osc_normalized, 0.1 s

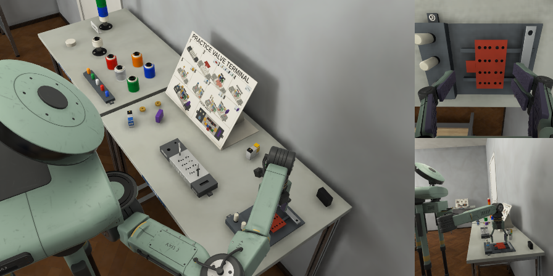R 665 -114 64, -1 0 -100, 99 12 -1, 88. Base. Camera 152 -645 1115, 33 62 -71, 88 -47 1

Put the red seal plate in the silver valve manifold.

[-0.003, 0.002, -0.012, 0.000, 0.000, 0.000, -0.47, 0.000, 0.000, 0.000]
